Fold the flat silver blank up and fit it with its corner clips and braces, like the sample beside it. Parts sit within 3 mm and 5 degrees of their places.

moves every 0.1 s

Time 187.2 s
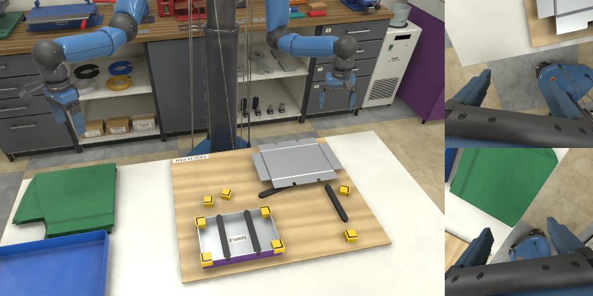C542 R382653443497599491419503559094e414608521 L605678497505600492402506521094e556637564

hold
B501502501
B505507502
B511513503
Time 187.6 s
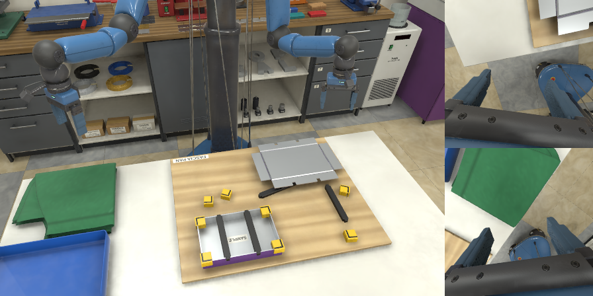C542 R383653442497599490419503558094e416608520 L607677496505600492402507520094e557637564

B516520505
B520526508
B524531509
B528534510
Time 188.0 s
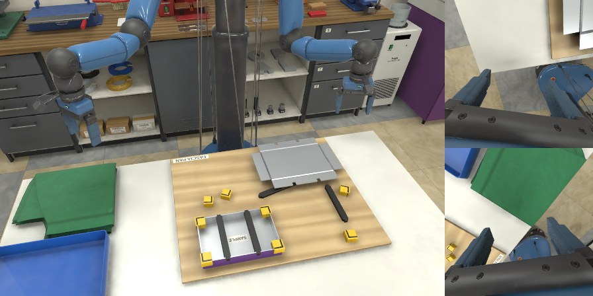C542 R399654428497599490417503556094e428608509 L621678488505600493402507518094e568637556

B530537511
B531540511
B531541511
B532541512
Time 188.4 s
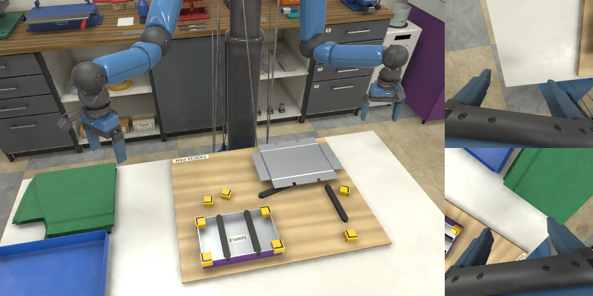C542 R422654409497600490415503553094e447608492 L642678477506600493401507515094e586637543

B531540512
B530538511
B527535510
B524530509
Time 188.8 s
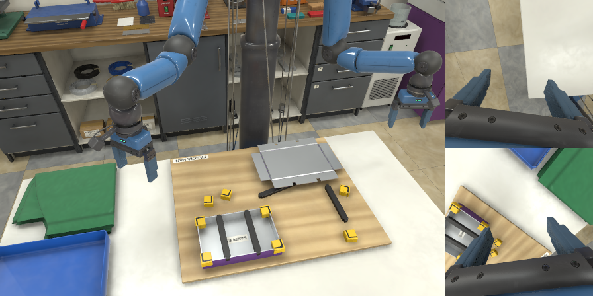C542 R442654394497600491414503551094e467608475 L660678469505600493401506512094e604637532

B520525507
L498498502 B516520506
B511514504
B506508502
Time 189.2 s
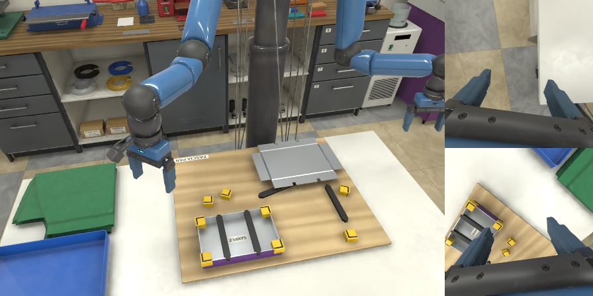C542 R455654385497600491413502549094e478608467 L672678464505600493401506510094e614637526

R498499502
hold
hold
hold
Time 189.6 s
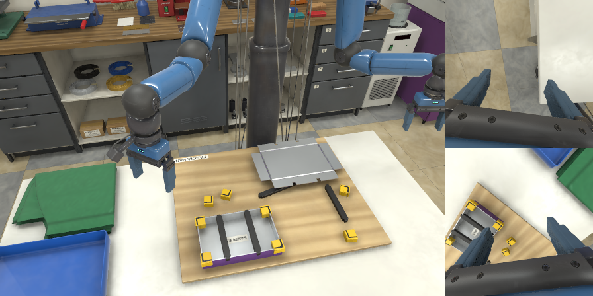C542 R455653385498599490413503549094e479608466 L671678464506600493401507510094e615637525

hold
hold
hold
hold
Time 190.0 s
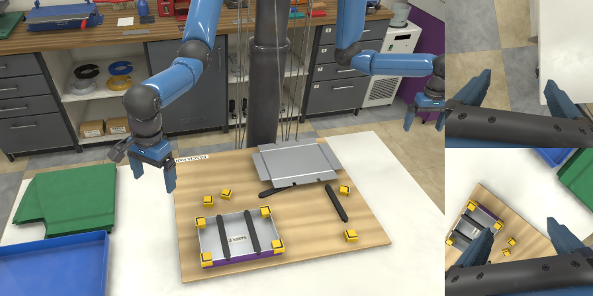C542 R455654385498600490413503549094e479608466 L672678464506600493401506510094e615637525

hold
hold
R504502506500505498500 L486500498498504502500
R511505512501510496500 L471502495497508504500
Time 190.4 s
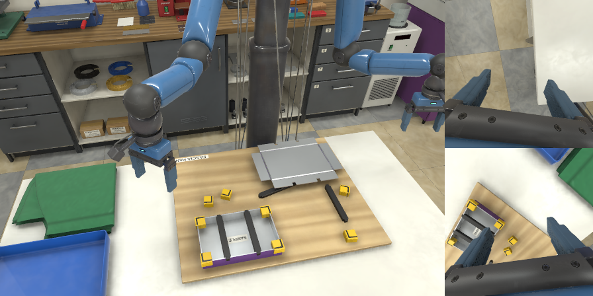C542 R457654387499600491416504554094e479609467 L667678463503600491401505514094e614637526

R515507518501513494500 L459503494496512505500
R517507521501516493500 L451502492494514506476
R517508522502517492500 L448502492494515506500
R518509522503517492460 L447502493494515506500
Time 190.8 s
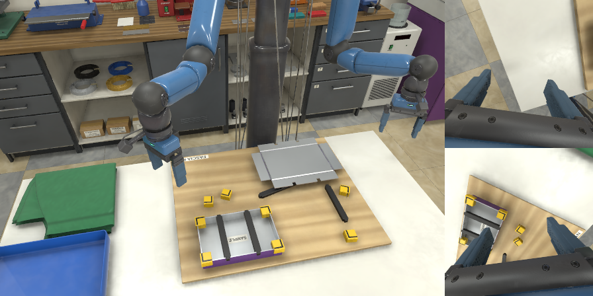C542 R464658396508599492432511572094e481616474 L646679460493598484406499534086e607638533

R517509522503517493460 L447503492494515507500
R518509521504517493460 L448503491494515507500
R518508521504517493500 L448502492494515507500
R518508522504517493500 L448502492494515507500
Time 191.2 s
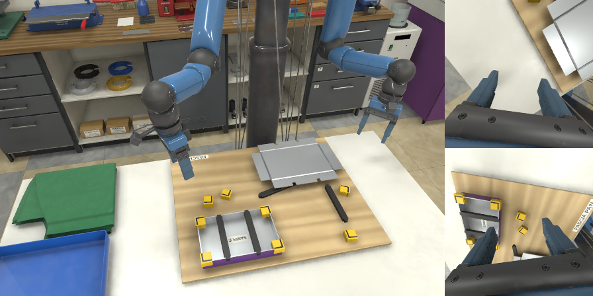C542 R472662405517598494455513588072e484622482 L623680456479595479417494555070e604638540

R518508522505516493461 L447502493494515507500
R518508521506516493500 L447502493494515507500
R518508522506517493500 L447502493494515507500
R517508522506517493500 L448502492494515508500
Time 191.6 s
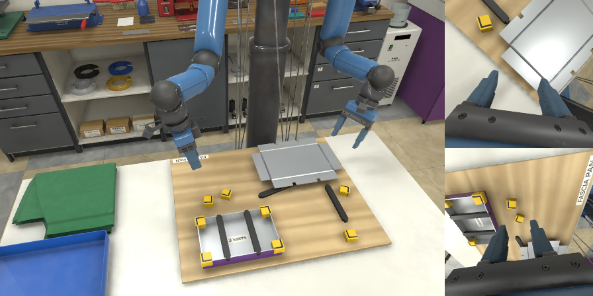C542 R480665415526597497481508598040e486627490 L599681453465591477432492573070e604637544

R517508521506516493500 L448502492495515508500
R518508521507516494500 L447501493494515507500
R518508521508516494500 L447501493494515507500
R518508521508516494500 L448502493494514507500
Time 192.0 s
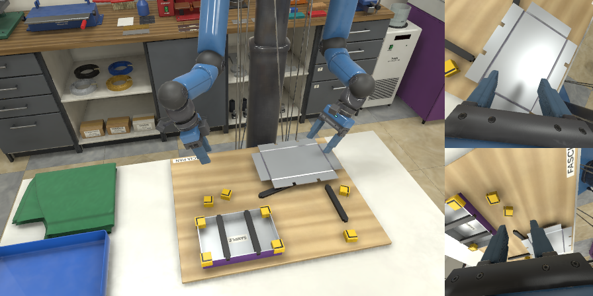C542 R488669425534594500506498600040e489631499 L576682449451585479452493587070e606638542

R517508521508516494500 L448502493494514507500
R517508522508516494500 L448501493494515507500
R517507522509515494500 L448501493494515507500
R517507521509515494500 L451502494495514507500
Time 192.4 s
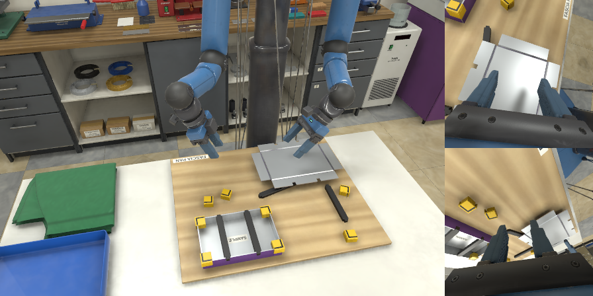C542 R494672433541591502526486595040e491634507 L556683447440578484470497595070e606638535

R517508521509515495500 L463504496496511505500
R517508521510515495500 L477506497497507503500
R518507521510515495500 L489505498498503502500
R518507521510515495500
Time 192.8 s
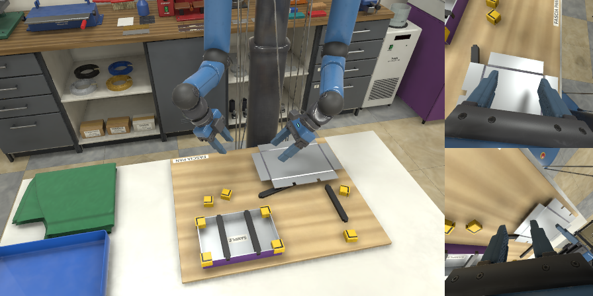C542 R503676443550587505548468581040e494637516 L544686446434574488482500598070e605638530

R517507522511514495500
R517507522512514495500
R517508521512514495500
R517508521512514496500
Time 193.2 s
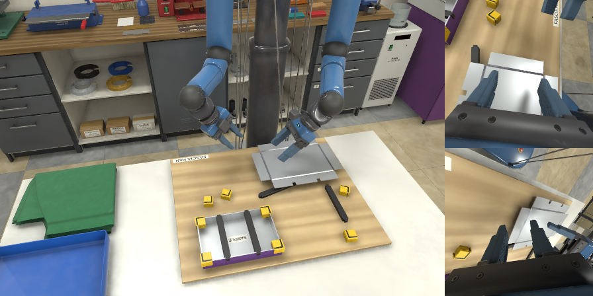C542 R511679453557581508561451562040e496638524 L544686446434574487481500598070e605638530

R517507521512513496500
R517507521512513496500
R517507521513513496500
R517507521513513496500
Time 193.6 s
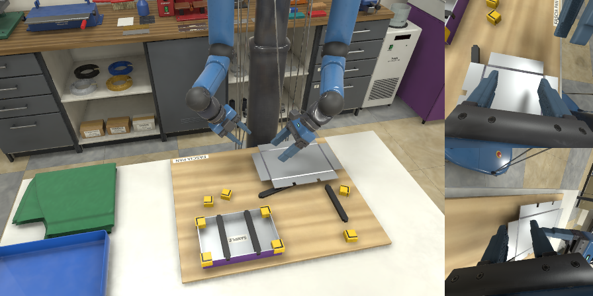C542 R518683462564576511568437537040e499638533 L544686446434574487481500598070e605638530

R516507521513513496500
R515507520513512496500
R512509515510509497500
R508510509506505499500
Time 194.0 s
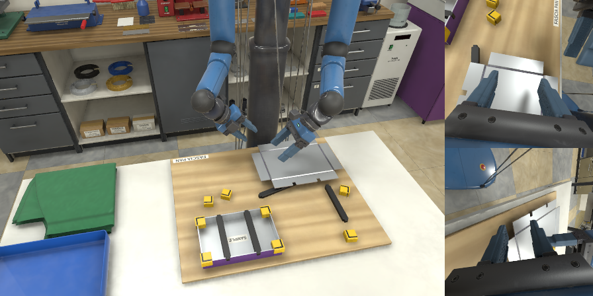C542 R524686470569571513569430515040e500637540 L544685446434574487481500598070e605638530

R503506504503502500500
R501502501
R500500500
hold
R501501500 L501501500
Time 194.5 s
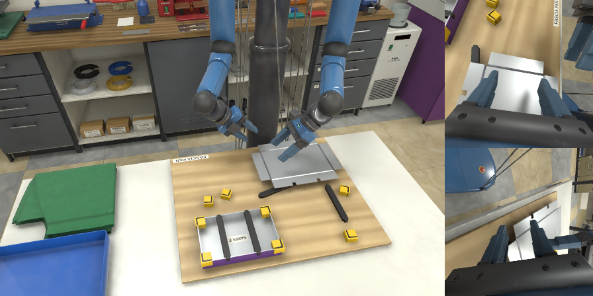C542 R525688471569571513570429513040e500637541 L544686446434574487481500598070e605638530

R508509499 L505511498
R515518499 L508520496501501500500
R518521500 L506522497
R517519501 L503520498500500500500
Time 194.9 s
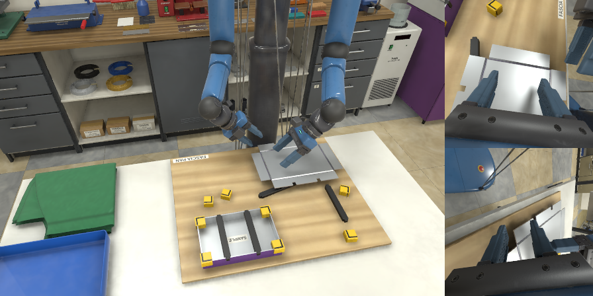C542 R530694470569571513570429513040e499637541 L547693444434574489482499598070e604638528

R515513503 L501516500
R512507503 L500511501
R509502502 L500512501
R507500501 L500515502
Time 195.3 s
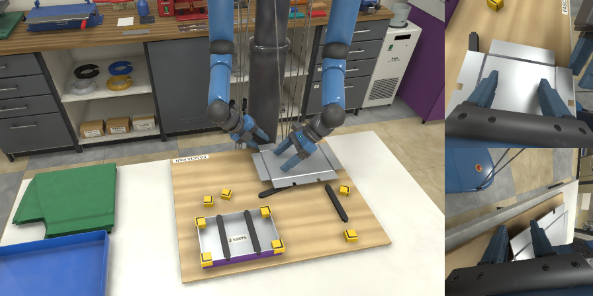C542 R536698472569571513570430513040e499637541 L547696444433573488482500598070e604637527

R504496498
R504492497500500499500
R504488495
R504485493
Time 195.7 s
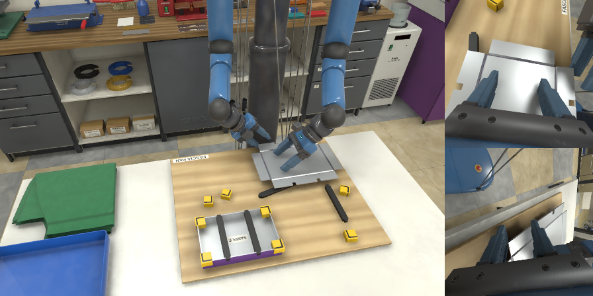C542 R537696472569571513570430512042e498637542 L547696444433573488482500598070e604638527

R504486490
R505487487 L499515502
R505489484
R506492483
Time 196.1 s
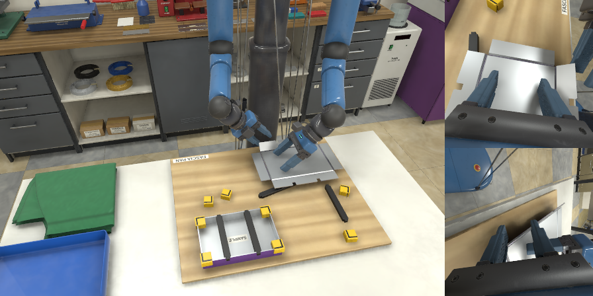C542 R537692469569571513570430512041e498638539 L547696444433573488482500598070e604637527

R506495483
R505496483
R505498484
R504499486
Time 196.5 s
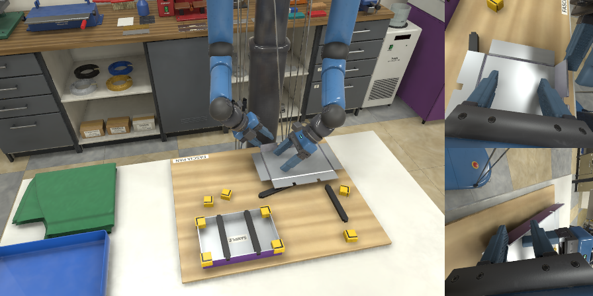C542 R539690465569571513570430512040e498638535 L547696444433573488482500598070e604637527

R503499489
hold
hold
R499498497
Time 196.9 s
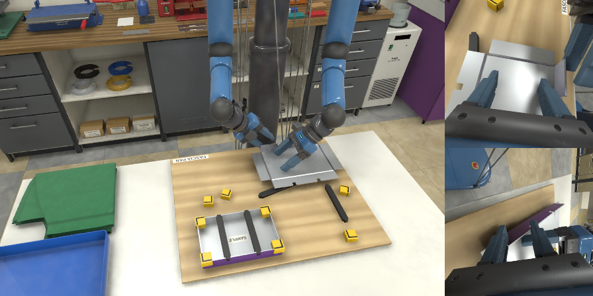C542 R539690464569571514570430512040e498638534 L547696444433573488482500598070e604637527

R495497503
R482497501
R470498492
R471501476
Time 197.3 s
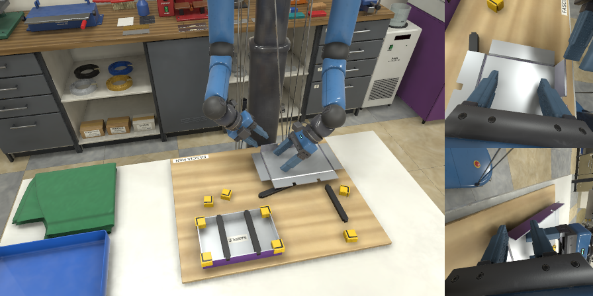C542 R532689464570571512570429513040e499638535 L547696444432573488482500598070e604638527

R479505463
R486509458
R492513461
R502516477
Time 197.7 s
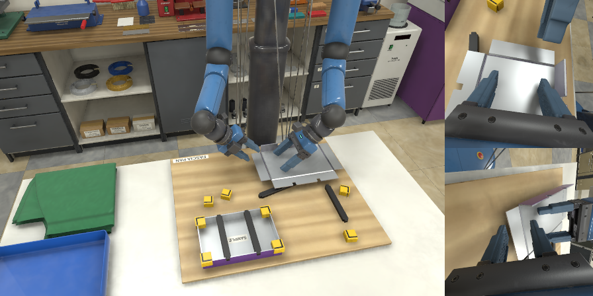C542 R525692448570570513569429513040e496637518 L547696444433573488482500598070e604638527

R510517493
R512513500
R511507500
R509503500
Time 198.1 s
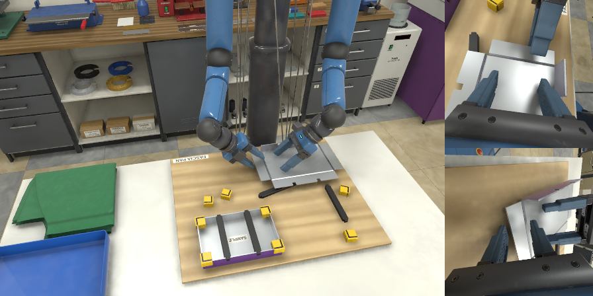C542 R530698447569571513569429513040e497637516 L547696444433573488482500598070e604638527

R507501500
R503496499
R500490498
R501486498
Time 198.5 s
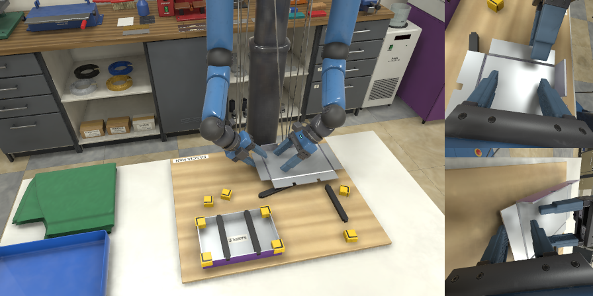C542 R531696448569571513570430513041e497637517 L547696444433573488482500598070e604638527

R503486498
R506487499
R509488499
R511491499
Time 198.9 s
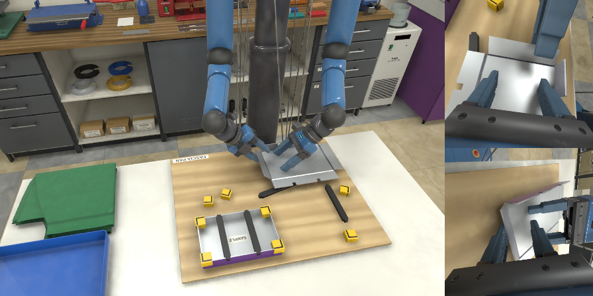C542 R534690448569571513570430513041e498637519 L547696444433573488482500598070e604638527

R512493500
R512495500
R512497500
R510499499
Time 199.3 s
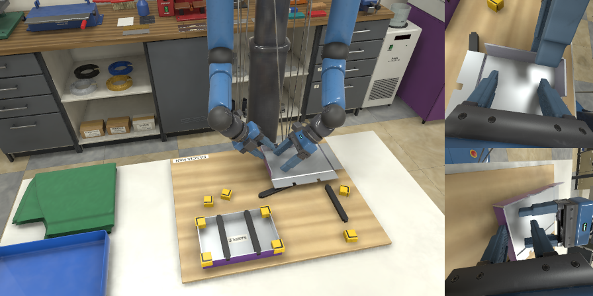C542 R538688449569571512570430513041e498637520 L547696444433573488482500598070e604637527

R508501499
hold
hold
R501500498 L499514502
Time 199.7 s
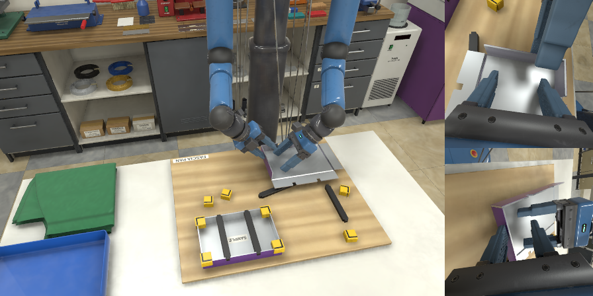C542 R538688449568572512571431513042e498637521 L547696444433573488482500598070e604638527

R494499497501500498500 L499512502
R490495496502501498500 L499503502
R489492496503503499500 L500493502
R498487497506506501500 L501477501
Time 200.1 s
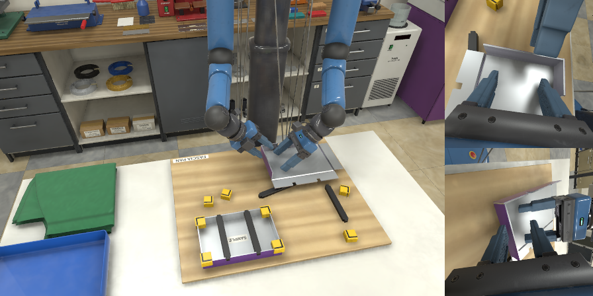C542 R535686447570571513570429510040e498637520 L547695444434574488482499598070e604638528

R508484501508509502500 L502464500498502499500
R508489502506507501500 L509461502494506499500
L517462502491509499470
L521468501489511499500
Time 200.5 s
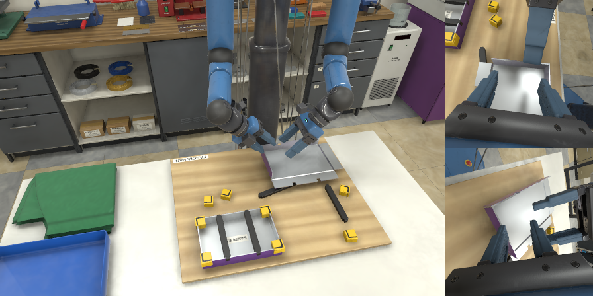C542 R537681448570571512572430498040e498637520 L551678445434574487490508599070e605638530

R501500499501500500530 L522475500488513498500
R507496500505505501500 L522481500488514498500
R515491501509510502500 L522485500488514498500
R518491502512513503500 L523488501488513498500
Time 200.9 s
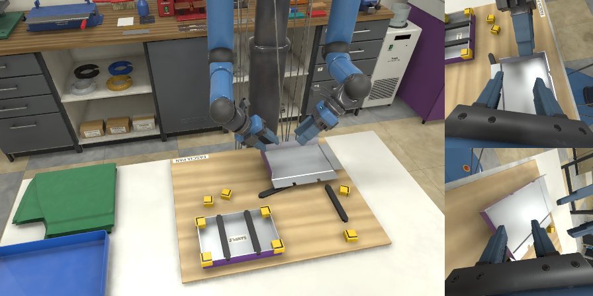C542 R541679448569571512572432487051e498637521 L561669445434574487511526596046e606638531

R518491502512513503500 L523489502488513498500
R518493502512513503500 L523492502488513499500
R518494501512513502500 L522495500488513499500
R518496500512513502500 L522498500488513498500
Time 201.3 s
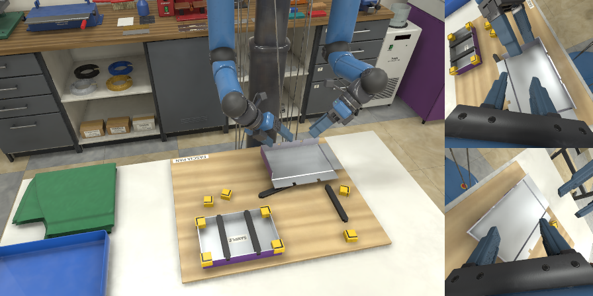C542 R549676449568572512570440460070e499637521 L571665445432572487530543585040e606638531

R518497500512513502500 L522499500488513498500
R518497501512513503500 L523501501488513498500
R517498502511513503500 L523503502488513498500
R517499502511512502500 L523505501487513498500
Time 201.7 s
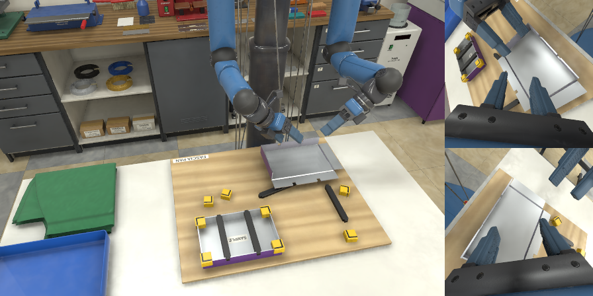C542 R557675449567573511562453437070e500637520 L582665446432572487547557568040e607638531

R518500502512512502500 L523508501487513498500
R518501501512513502500 L522511501488513498500
R518502501512513502500 L522513501488513498500
R517504501512513503500 L523516500488513498500
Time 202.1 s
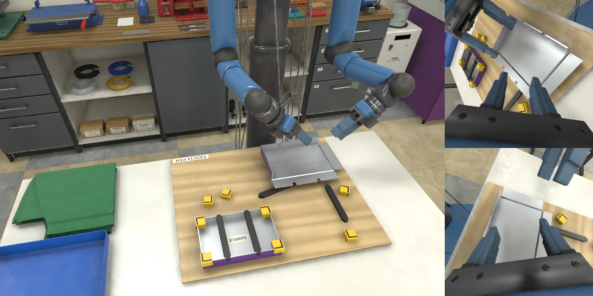C542 R565675449567573512549468419070e502637519 L592670446431571487560566545040e608638529

R517505502512513503500 L523519501488513497500
R518505501511513502500 L522525501488513497500
R518507501511513502500 L521530501488512498500
R518510502512513503500 L515529501491509499500
